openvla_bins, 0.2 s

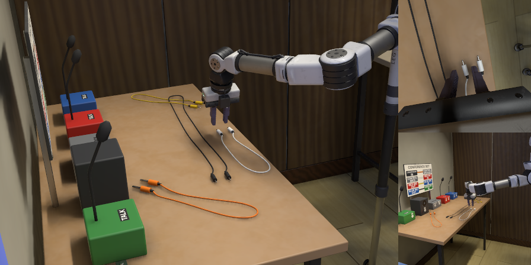R 66 -41 1680, -2 79 61, 95 -17 25, 30. Base. Camera 703, -5 -91 -41

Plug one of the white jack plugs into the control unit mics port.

128 131 129 128 126 127 70 128 128 128
